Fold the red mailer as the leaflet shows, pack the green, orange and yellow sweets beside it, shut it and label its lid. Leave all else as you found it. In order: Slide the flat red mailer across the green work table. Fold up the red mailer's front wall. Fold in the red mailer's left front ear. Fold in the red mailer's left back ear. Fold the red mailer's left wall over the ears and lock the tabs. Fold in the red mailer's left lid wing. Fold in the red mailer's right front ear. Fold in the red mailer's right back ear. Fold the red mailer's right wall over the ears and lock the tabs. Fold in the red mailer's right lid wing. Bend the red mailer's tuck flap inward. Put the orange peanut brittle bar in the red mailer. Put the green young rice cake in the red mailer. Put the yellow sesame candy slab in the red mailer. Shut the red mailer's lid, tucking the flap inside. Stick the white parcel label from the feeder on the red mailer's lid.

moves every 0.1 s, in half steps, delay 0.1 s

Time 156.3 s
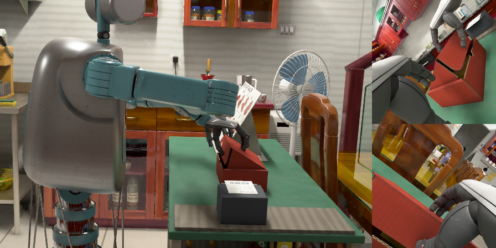C511 R541600667531594510595469502055t513512625i521581625m504583626e524548592 L533601715526590466445543572090t515506624i521401625m504401625e442573773

R487520501 L494468517512494510500
Rt501504499i500496500m500497499e498500510
Rt502506499i500495500m500496499
hold
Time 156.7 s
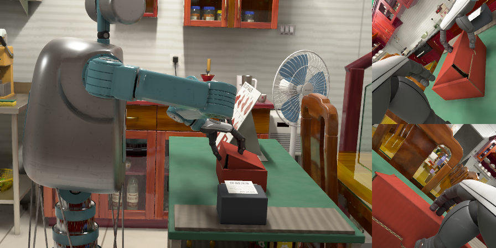C511 R539603667535594504594465502055t514513625i521581625m504584625e524550598 L531596718522594473440534572090t515506624i521401625m504401625e443566776

hold
Rt501504500
R496506501494500503500t500502500i500498500m500498500
R493514504486500505500t499500500i500499500m500500501
R490522504484500512500t500499500i500501500m500501500
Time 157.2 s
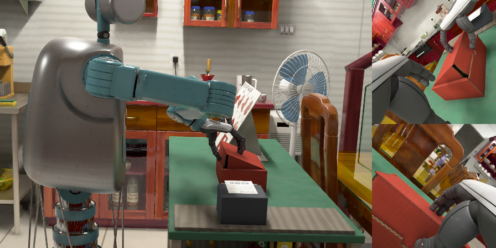C511 R538604667534594500594466504055t514513624i521582625m504584626e523550600 L531596718522594473440535572090t515506624i521401625m504401625e443567776

R490524504491502522500t500498500i500502500m500502500
R491524502498502524500t500497500
R494524500499500514500m500501500
R496518498
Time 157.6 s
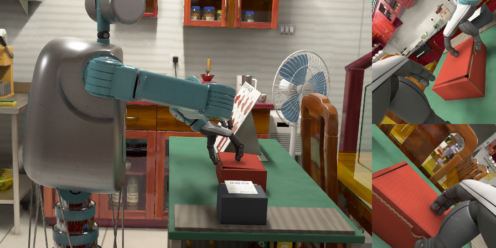C511 R536608668522597496597478504059t514512624i521585625m504587626e523551601 L531596718522594473440535572090t515506624i521401625m504401625e443567776

R497510500
hold
R500506500500500503500i500498500m500499500
Ri500497500
hold
R500490500t501503500i500494500m500495500e503486500 L500496500t500495500i500506500m500506500
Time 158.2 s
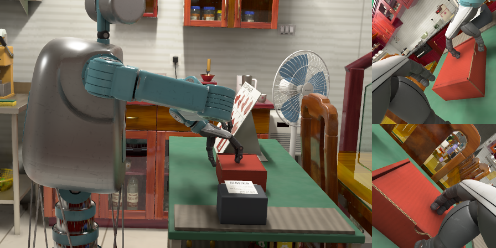C511 R536610668522597496597478504061t514511624i521586625m504587625e523553600 L531596718522594473440535572090t515506624i521401625m504401625e443567776

R500462500e506472497 L500486500t500489500i500512500m500512500
R502438493498496504500t501503500m500495500e509460483 L500478497t500489500i500512500m500513500
R498432480497486511500t501500500i500499500m500499500e509454459 L503478494501502501500t500490500i500512500m500512500
R499442457492468524500t501507500i500495500m500498500 L515480478506502503500t500489500i500512500m500512500
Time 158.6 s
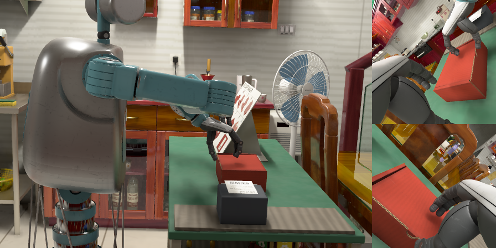C511 R535601666519598495598481507053t515513624i521580625m504582625e525545596 L531593718522594473440534573068t515496625i521412625m504412625e444565776

R500456432486448538500t500501500i500499500m500498500 L530482450512504508500t500489500i500512500m500512500
R499470416481436545500t500505500i500496500m500497500 L541486429517506512500t500490500i500512500m500512500
R499474414480432546500t500498500i500502500 L544486424519508512500t500490500i500505500m500506500
R501480415474432543500t500498500 L544488424519508512500t500491500i500505500m500505500
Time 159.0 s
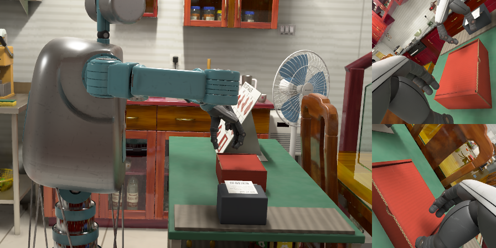C511 R534593654499599489592505539048t515516624i521578625m504580626e524538577 L537590709516597480441526577045t515485625i521425625m504425625e455565771

R505484417466434537500 L544488424518506511500t500498499i500503499m500501500
R508492417459432532500 L544490424517506512500t501486497i500513498m500507499
R510498417456430529500 L544490424517506512500t500499500i500501500m501500500
R512504418454432524500 L544490424518508511500t501487498i500506499m500504499
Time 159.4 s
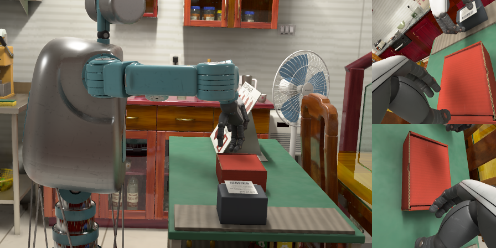C511 R535589632485589456552545573050t515515624i521579625m504579626e520533564 L547587692505600494444508583026t515474623i521435624m504431625e480560753

R513508417450432514500e504484513 L544490424518508511500t500504501i500495501m500499501
R515512418447430505500e502484509 L544490424518506511500t500503501
R516516417448430502500e500490500 L544490424518506511500
R513512434460446501500 L533492442514506509500
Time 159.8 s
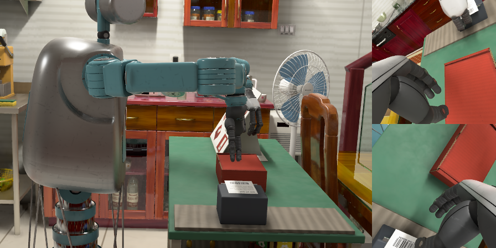C511 R539590614509565425510574566050t515515624i521579625m504579626e520530565 L556585676496600507449491586028t515474624i521432625m504431625e494551732

R507506466479474501500 L517496471
hold
hold
hold
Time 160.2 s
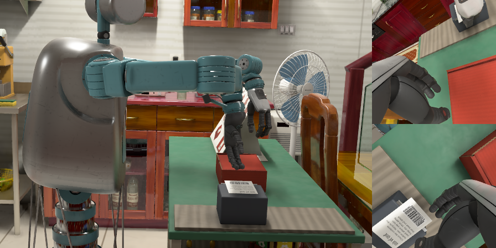C511 R541591607523554419499583555050t515515624i521579625m504579626e520530565 L560584670493599512451486586029t515475625i521431625m504431626e496548725

hold
R499528501t500503500i500497500m500497500
R496556504500498500500t500505500i500495500m500495500
R496570504m500495500
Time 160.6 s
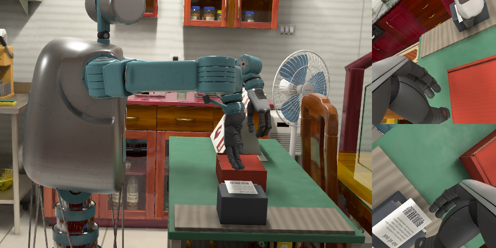C511 R541595607522554419499583555047t515516624i521578625m504578626e520533566 L560584670493599512451486586030t515475625i521431625m504431626e496549726

R496564501501498499500t500505500i500495500m500495500
R498540489t500504500i500495500m500495500
R500514473500498500500t500504500i500495500m500495500
R501502466t500504500i500495500m500495500
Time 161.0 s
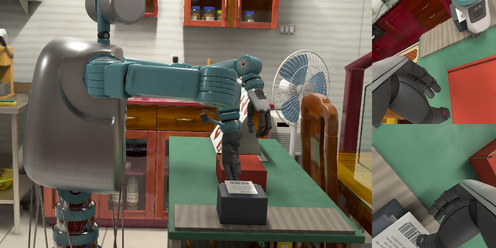C511 R540605606524554419499583556037t515521625i521572625m504572626e520538566 L560585670493599512451486586030t515475625i521431625m504431626e496549726

R501500469t500504500i500495500m500495500
R501500480t500505500i500495500m500495500
Rt500505500i500495500m500494500
R500498500t500505500i500495500m500494500
